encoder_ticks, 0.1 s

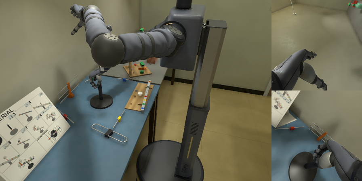R joints 53 6 -80 86 18 -80 72, 525 83 136, -1 0 -100, 99 12 -1, 0, tips 17 45 121, 23 54 124, 6 50 123, -10 44 55, -22 42 50. L joints 117 70 -101 127 56 -26 10, 548 165 545, 79 -11 -61, -26 84 -48, 96, tips 15 12 123, 21 -106 124, 4 -106 125, -13 -107 122, -28 -104 102. Torso joints 831. Camera -51 993 792, 27 -79 -55, -95 -32 0
2647,2119,1137,3032,2254,1140,2868,0,17,45,121,23,54,124,6,50,123,-10,44,55,-22,42,50,3376,2841,896,3488,2687,1751,2167,96,15,12,123,21,-106,124,4,-106,125,-13,-107,122,-28,-104,102,831

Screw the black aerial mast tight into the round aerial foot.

2650,2108,1139,3016,2256,1143,2864,0,16,46,121,23,51,123,6,50,123,-10,44,55,-22,43,50,3375,2841,896,3487,2687,1751,2166,96,15,12,123,21,-106,124,4,-106,125,-13,-107,122,-28,-104,102,831
